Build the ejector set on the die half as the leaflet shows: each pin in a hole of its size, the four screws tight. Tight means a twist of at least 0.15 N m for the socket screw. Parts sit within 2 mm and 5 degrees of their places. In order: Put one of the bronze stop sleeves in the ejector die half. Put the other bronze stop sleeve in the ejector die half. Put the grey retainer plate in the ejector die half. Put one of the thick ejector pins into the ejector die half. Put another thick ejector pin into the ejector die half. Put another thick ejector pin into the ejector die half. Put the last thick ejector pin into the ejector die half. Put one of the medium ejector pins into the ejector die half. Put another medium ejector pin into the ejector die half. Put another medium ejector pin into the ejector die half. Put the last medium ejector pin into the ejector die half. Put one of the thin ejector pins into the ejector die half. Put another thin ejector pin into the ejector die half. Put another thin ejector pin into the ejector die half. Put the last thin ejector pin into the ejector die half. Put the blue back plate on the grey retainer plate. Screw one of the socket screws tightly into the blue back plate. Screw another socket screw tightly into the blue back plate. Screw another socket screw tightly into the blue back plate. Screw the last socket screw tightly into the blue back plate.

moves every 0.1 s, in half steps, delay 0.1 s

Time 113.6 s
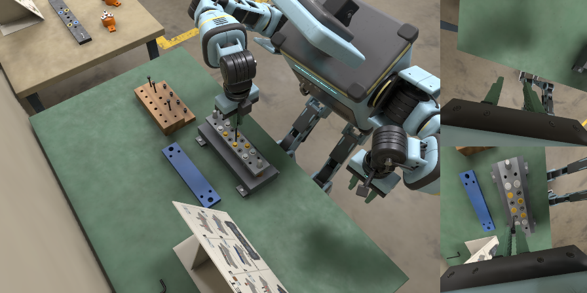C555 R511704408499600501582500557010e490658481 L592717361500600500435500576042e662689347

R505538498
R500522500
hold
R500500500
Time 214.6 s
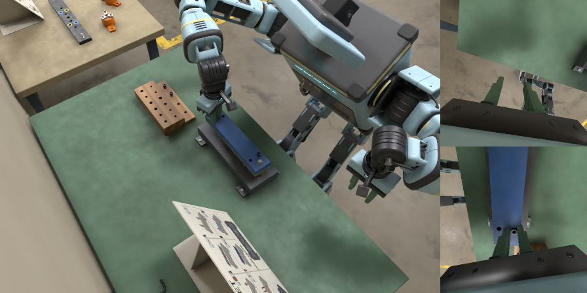C555 R494728433500600500447500415021e477664507 L592717361500600500435500576042e662689347

R498500499500382500500
R500500500501382498500e491522500
R500500500500382500500
R500500500498380499500
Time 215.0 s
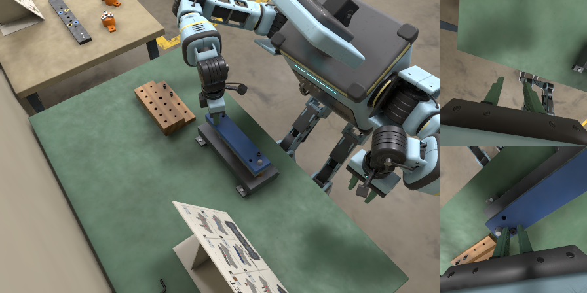C555 R493728433500600501532501405017e474671507 L592717361500600500435500576042e662689347

R500498500499380497500e492518503
R500500500500382500500
R500500500500384500500
R500502500500388500500
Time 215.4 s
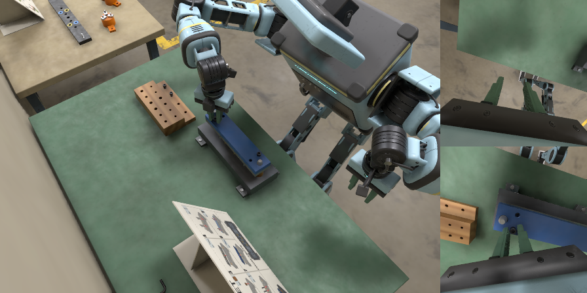C555 R493728433500600500594500467017e472675507 L592717361500600500435500576042e662689347

R498500499500394500500e498506499
R500500500500392500500e500500500
R500498500501386498500
R500500500501382498500e496512498
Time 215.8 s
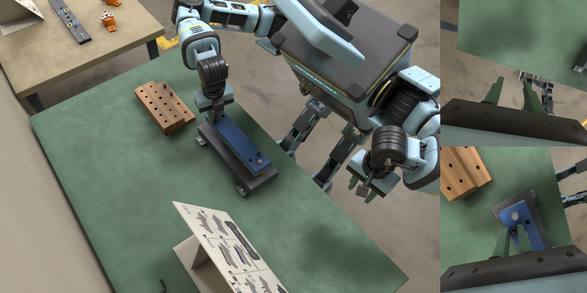C555 R493728433499600500588500548017e471678506 L592717361500600500435500576042e662689347

R500500500498382499500
R500500500498382499500
R500500500500382500500
R500500500500382500500e497514496
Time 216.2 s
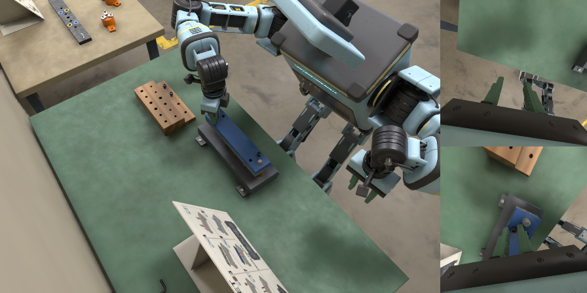C555 R493728433500600500518500598017e470681506 L592717361500600500435500576042e662689347

R500500500500382500500
R500500500500382500500e497514496
R500500500500382500500
R500500500500382500500e499508497
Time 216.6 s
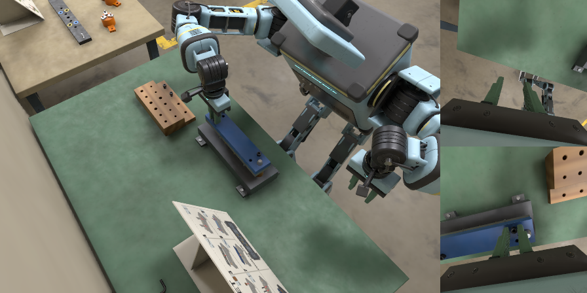C555 R493728433500600500434500575017e470685505 L592717361500600500435500576042e662689347

R500502500501384498500
R500500500500416500500
R500500500500466500500
R500500500
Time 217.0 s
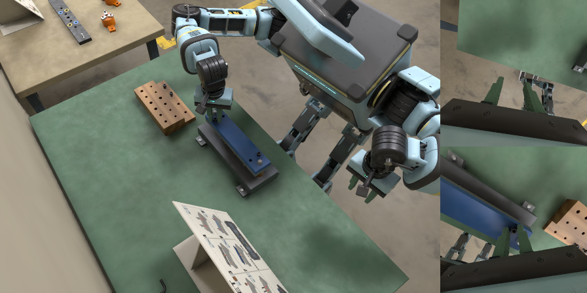C555 R493728433500600500401500514017e469687505 L592717361500600500435500576042e662689347

hold
R500500500500502500483
R500500500500536500500
R500500500500584500500
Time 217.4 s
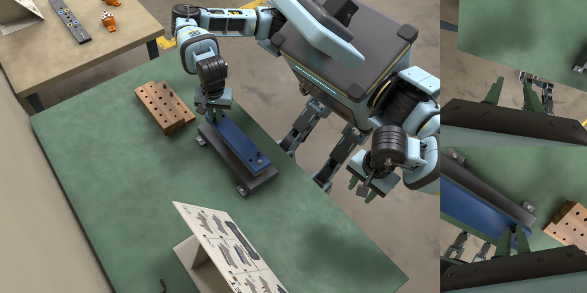C555 R493728433500600500402500518011e469688505 L592717361500600500435500576042e662689347

R500500500502610501500e503482504
R502500501502616501500
R503500499499618502500
R503500499500618500500e502486505
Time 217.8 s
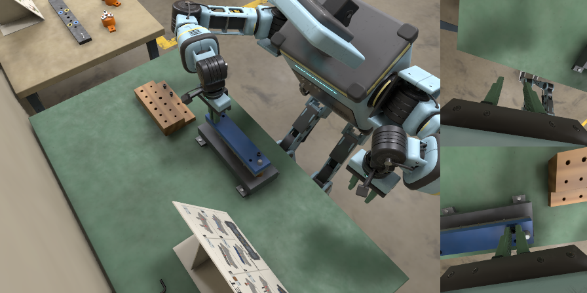C555 R493728433500600501446499584011e470685505 L592717361500600500435500576042e662689347

R503500499500620500500
R503500499500618500500
R503500499500616500500e505480504
R503500499500618500500
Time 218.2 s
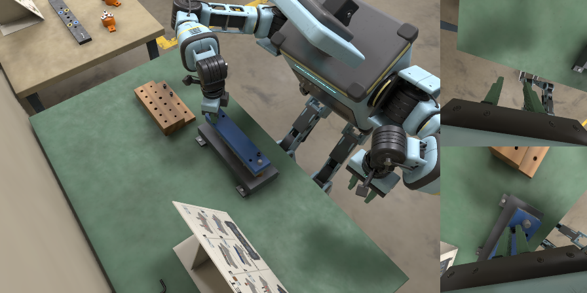C555 R493728433500600500533500594011e470682506 L592717361500600500435500576042e662689347

R503500499500618500500
R503500499500618500500e506480501
R504500497502618501500
R504500497502618501500
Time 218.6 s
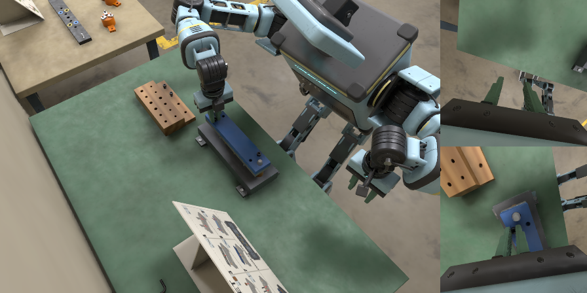C555 R493728433500600500594500533011e471678507 L592717361500600500435500576042e662689347

R504502497500618500500
R501502498499618502500e507478503
R501502498499618502500
R501502498500620500500
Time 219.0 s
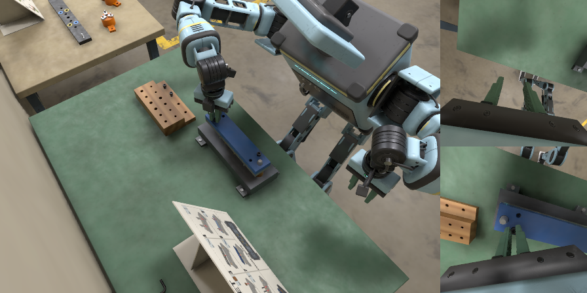C555 R493728433500600500585500447011e473674507 L592717361500600500435500576042e662689347

R501502498500618500500e509478500
R501502498502616501500
R501502498502618501500
R501502498502620501500e513472502
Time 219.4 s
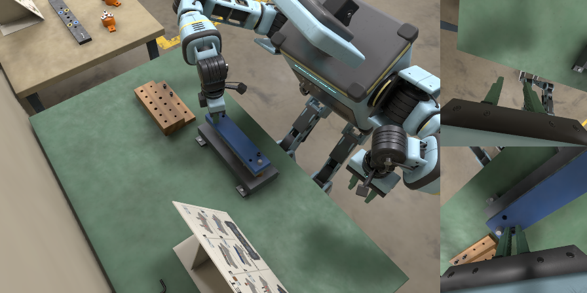C555 R493728433500600500512500401011e474669507 L592717361500600500435500576042e662689347

R501502498500618500500
R503502499502616501500
R502502501502582501500
R502500501500536500500
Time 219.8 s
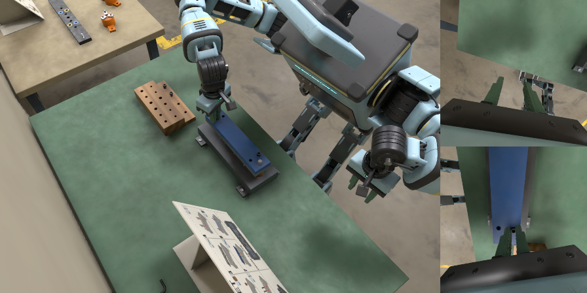C555 R493728433500600500432500427011e477664507 L592717361500600500435500576042e662689347

hold
hold
R502500501500450500510
R502500501500402500507e490520498
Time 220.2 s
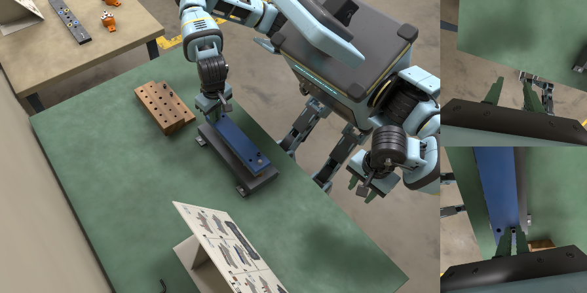C555 R493728433500600500429500429011e477663508 L592717361500600500435500576042e662689347

R500502500500384500500
R498500499500384500500
R500500500500386500500e491520500
R500500500499388497500
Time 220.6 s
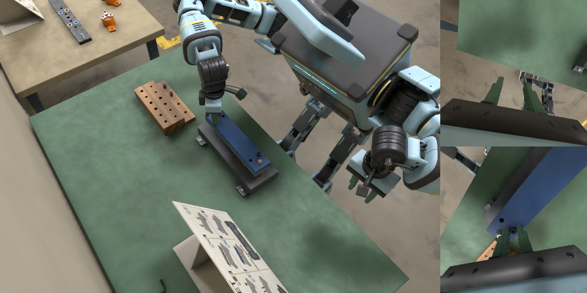C555 R493728433499600500508500400018e475668507 L592717361500600500435500576042e662689347

R500500500501386498500
R498500499500386500500e492520498
R500500500498386499500
R500500500498386499500e495516497
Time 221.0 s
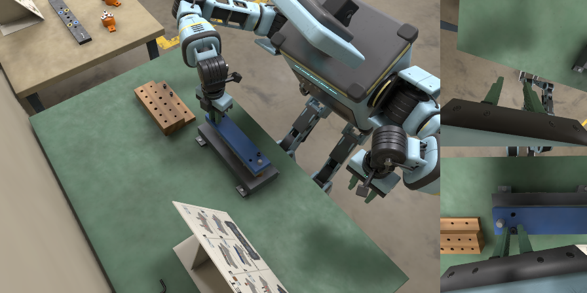C555 R493728433500600501581501441018e473673507 L592717361500600500435500576042e662689347

R500500500500386500500
R500500500500386500500
R500502500500386500500e495518497
R500500500500384500500
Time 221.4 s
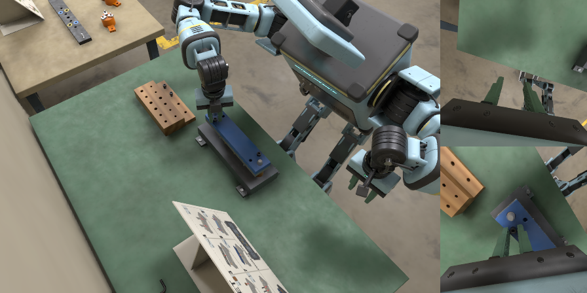C555 R493728433499600500597500524018e472677507 L592717361500600500435500576042e662689347

R500500500501386498500
R498500499501386498500e496514498
R498500499500384500500
R500500500498386499500
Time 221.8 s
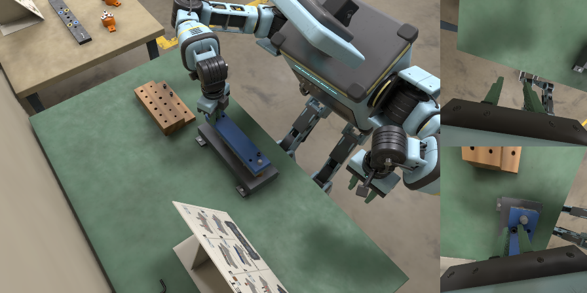C555 R493728433500600501544500590018e471680506 L592717361500600500435500576042e662689347

R502502501501386498500e496514498
R500500500500386500500
R501500498500386500500
R500502500500386500500e498514495
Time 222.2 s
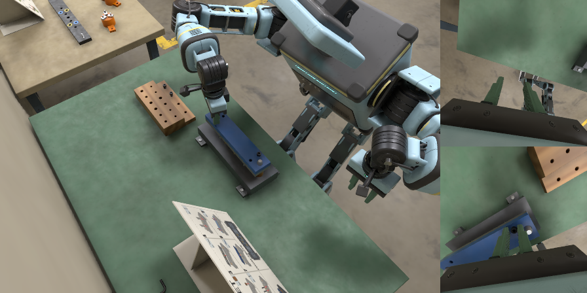C555 R493728433500600500460500592018e470684506 L592717361500600500435500576042e662689347

R500500500500386500500
R500500500501394498500
R500500500501434498500
R500500500500478500483
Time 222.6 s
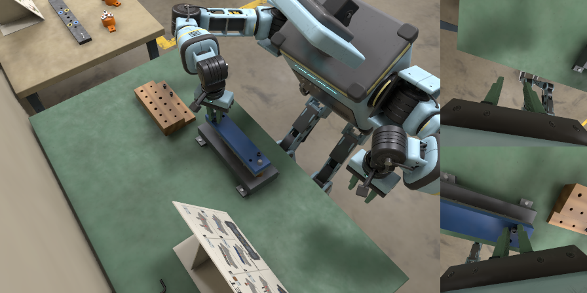C555 R493728433500600501406500535018e469687505 L592717361500600500435500576042e662689347

hold
R500500500500500500500
hold
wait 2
R500500500500546500500e502484505
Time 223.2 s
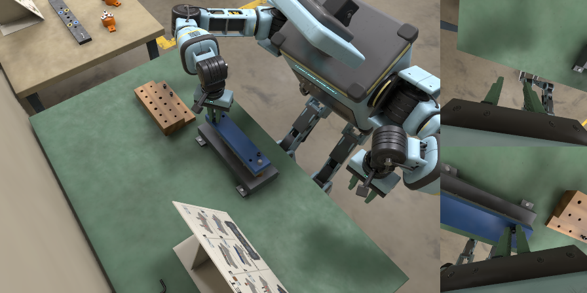C555 R493728433500600501405500531011e469688505 L592717361500600500435500576042e662689347

R500500500500590500500
R500500500500606500500
R501500498500608500500
R503500499500608500500e504484502
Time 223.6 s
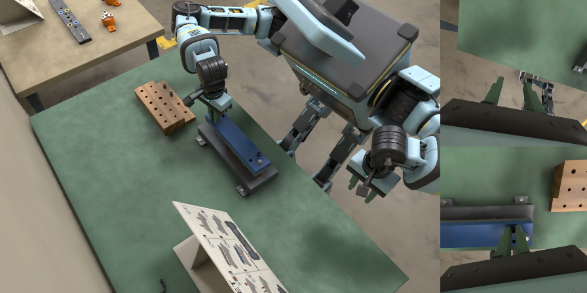C555 R493728433500600500435500576011e470685505 L592717361500600500435500576042e662689347

R503500499500606500500
R503500499500606500500
R501500498500606500500
R501500498502608501500e504482500
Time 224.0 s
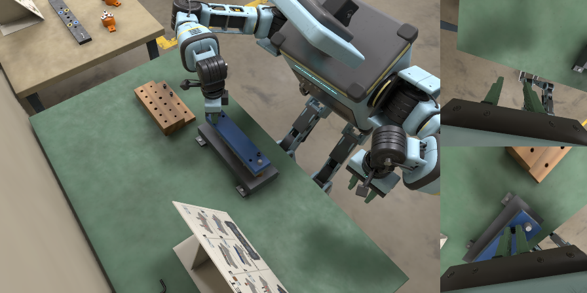C555 R493728433500600500511500599011e470683506 L592717361500600500435500576042e662689347

R501500498502608501500
R502500496499608502500
R502500496499608502500e505482504
R502500496500608500500
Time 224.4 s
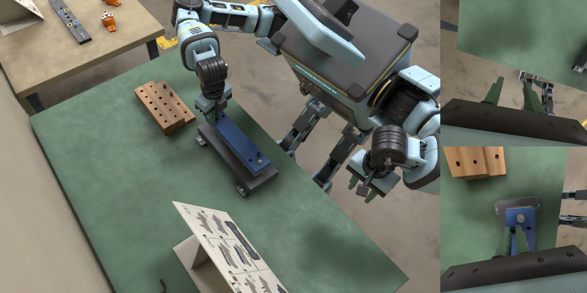C555 R493728433500600501580500560011e471679506 L592717361500600500435500576042e662689347

R502502496500608500500
R502502496499608502500e506480501
R502502496499606502500
R502502496499608502500
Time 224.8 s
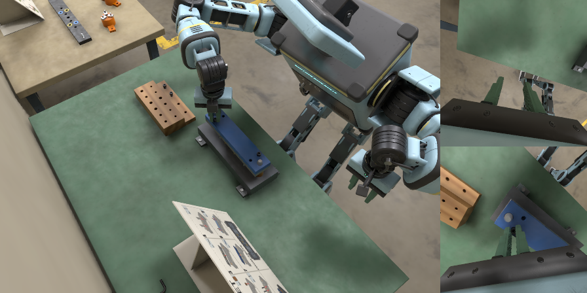C555 R493728433500600501599500483011e472675507 L592717361500600500435500576042e662689347

R502502496500608500500e507480503
R499502497500608500500
R499502497500608500500
R499502497499608502500
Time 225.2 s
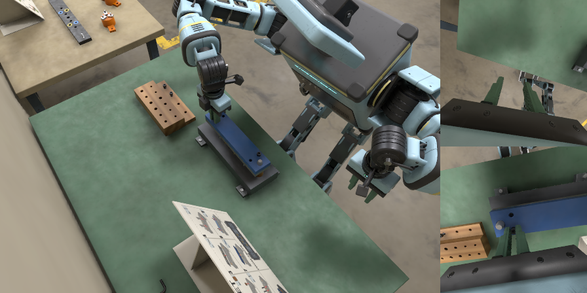C555 R493728433500600500555500416011e474671507 L592717361500600500435500576042e662689347

R499502497501602503500e510478498
R501502498500564500500
R499502497500524500500
hold
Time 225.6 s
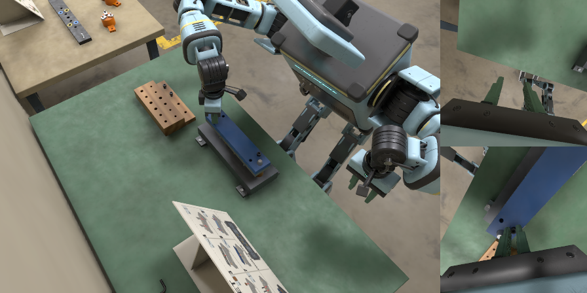C555 R493728433499600500491500400012e475668507 L592717361500600500435500576042e662689347

hold
R499502497500548500500
R499502497500586500500
R499502497500564500500
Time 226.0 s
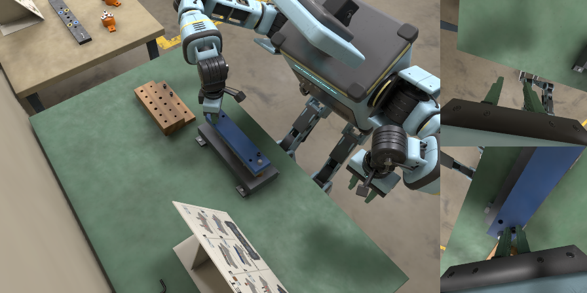C555 R493728433500600501476500403012e475667507 L592717361500600500435500576042e662689347

Re504490500
hold
hold
hold
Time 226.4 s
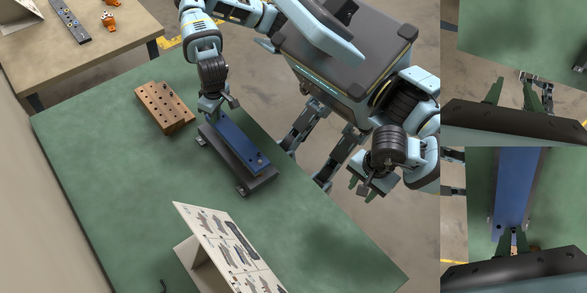C555 R493728433500600501449500414012e476665507 L592717361500600500435500576042e662689347

R498502499499532502500
R498502499499558502500
R500502500500542500500
hold
